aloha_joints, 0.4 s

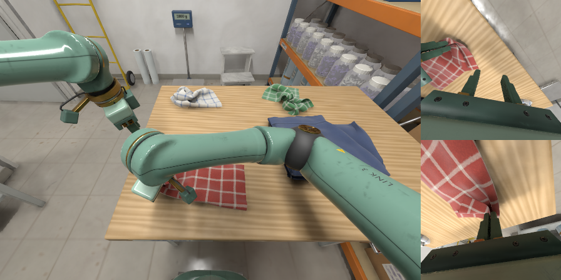R joints 82 -4 -84 106 91 -113 72, 385 142 849, 24 25 -94, -92 37 -14, 3. L joints 123 51 -108 112 125 -87 28, 503 208 924, 9 -14 -99, 83 56 0, 47. Torso joints 222. Base. Head 0 50. Camera 195 1 1251, 64 0 -77, 0 -100 0
[2.140, 0.888, -1.891, 1.961, 2.181, -1.518, 0.493, 0.42, 1.435, -0.078, -1.467, 1.849, 1.583, -1.969, 1.261, 0.02, 0.222, 0.000, 0.000, 0.000, 0.001, 0.872]

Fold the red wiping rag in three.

[2.026, 0.771, -1.832, 1.920, 2.136, -1.460, 0.299, 0.42, 1.406, -0.042, -1.482, 1.950, 1.492, -1.946, 1.249, 0.05, 0.222, 0.000, 0.000, 0.000, 0.001, 0.872]
